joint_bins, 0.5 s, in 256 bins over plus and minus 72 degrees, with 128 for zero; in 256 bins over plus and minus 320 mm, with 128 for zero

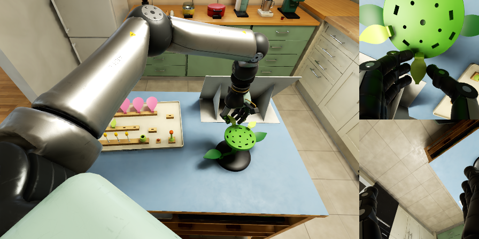R joints -11 146 20 103 -73 52 37, 463 -377 481, 0 0 -100, 0 100 0, 126, tips 0 -75 145, 23 74 147, 0 74 147, -23 74 147. L joints 102 18 -115 70 -70 18 110, 642 131 186, 2 -5 -100, -83 56 -4, 23, tips 0 20 145, 23 -18 146, 0 -21 147, -23 -18 146. Torso joints 851. Base. Head 34 48. Camera 122 42 716, 56 37 -74, 55 -83 0

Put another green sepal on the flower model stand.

128 128 128 128 128 128 128 255 128 128 128 128 128 128 128 128 128 128 128 128 127 128 128 128 129 127 128 16 128 128 128 128 128 128 128 128 128 128 128 128 128 128 128 128 128 128
